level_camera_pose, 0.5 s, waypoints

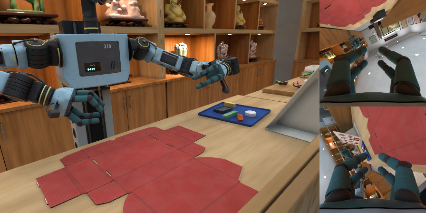R -203 197 638, 86 44 25, -48 87 12, 24, tips 19 -20 131, 19 20 131, -19 20 131, -19 -20 131. L 144 128 761, -71 12 -70, 59 -45 -67, 24, tips 19 20 131, 19 -20 131, -19 -20 131, -19 20 131. Base. Camera 342, -1 28 96, 100 4 0
R449549410586544525452587512024t500500500i500500500m500500500r500500500 L536532440429512430559455433024t500500500i500500500m500500500r500500500 B500500500

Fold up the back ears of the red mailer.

R435555403553581526429559462024t500499500 L528554428439573469474446420024
